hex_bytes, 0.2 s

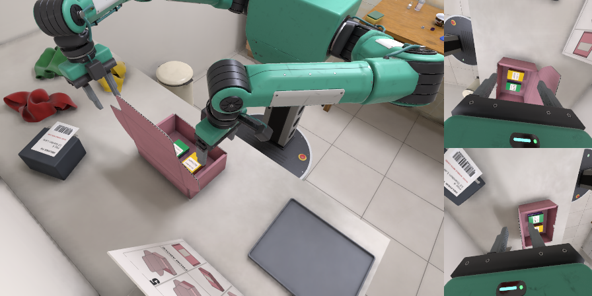R -263 513 539, 21 97 -8, 66 -8 75, 44. L 21 528 407, -5 99 12, -67 6 -74, 90. Base. Camera 737, 5 79 61, 100 -6 0

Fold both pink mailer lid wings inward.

7FB8047FF80080080099A8CA9A17078307627E82EA800800800
